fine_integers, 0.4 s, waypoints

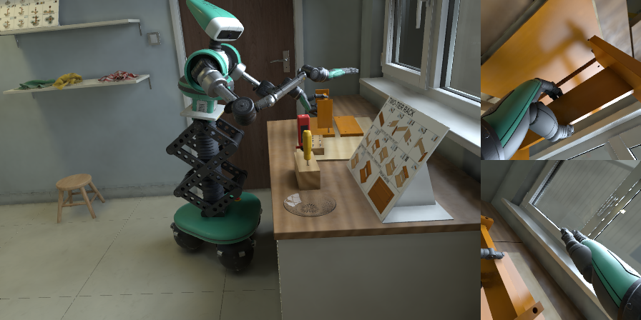R 674 -112 969, 43 36 -83, 64 53 56, 30, tips 55 104 74, 27 143 97, 4 154 102, -18 145 97, -40 123 85. L 612 -6 873, 100 4 -2, 2 2 100, 54, tips 15 -12 124, 24 -81 125, 7 -81 126, -10 -43 56, -22 -42 51. Base. Camera 501 -1820 1291, -18 92 -36, 98 16 -9
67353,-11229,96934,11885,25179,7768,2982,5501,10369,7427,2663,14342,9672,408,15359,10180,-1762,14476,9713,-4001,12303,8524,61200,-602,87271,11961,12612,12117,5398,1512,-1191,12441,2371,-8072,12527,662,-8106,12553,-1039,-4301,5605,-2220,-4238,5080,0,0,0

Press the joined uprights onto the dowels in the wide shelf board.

67318,-11235,96969,11885,25179,7765,2971,5588,10351,7437,2672,14345,9666,391,15369,10156,-1753,14480,9706,-3944,12224,8575,61161,-615,86913,11965,12611,12118,3903,1677,-4074,11856,2257,-6314,12247,580,-6438,12088,-1072,-4247,5587,-2169,-4195,5111,8,0,-4
